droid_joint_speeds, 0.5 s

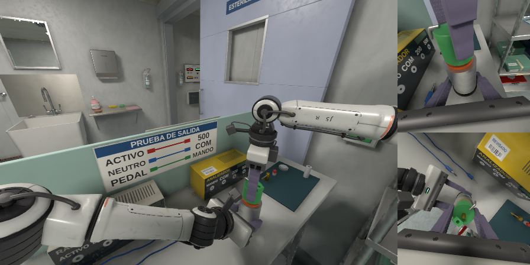R joints 119 55 -110 101 -73 91 -2, 454 -292 1028, 0 0 -100, 71 -70 0, 55. L joints 92 -9 -115 84 -148 23 -105, 453 -292 915, 33 -76 -56, -92 -40 0, 67. Torso joints 362. Base. Camera 159 -27 1369, 89 -27 -38, -29 -96 0

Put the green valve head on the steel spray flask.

[0.12, -0.04, -0.16, -0.01, 0.06, -0.07, 1.88, 0.60, 0.00, 0.00, 0.00, 0.00, 0.00, 0.00, 0.00, 0.54, -0.001, 0.000, 0.000, 0.000]
